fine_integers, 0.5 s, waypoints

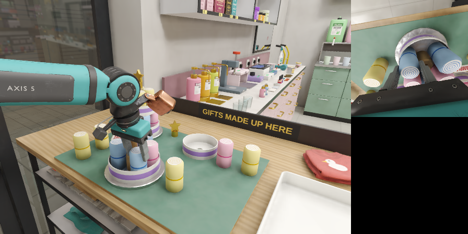R 612 61 108, 22 11 -97, -42 91 1, 50. Camera 384 -461 446, 53 76 -36, 82 -57 1
61202,6088,10756,-6181,28326,881,4993

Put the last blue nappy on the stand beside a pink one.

61209,6081,10646,-6303,28309,906,6487
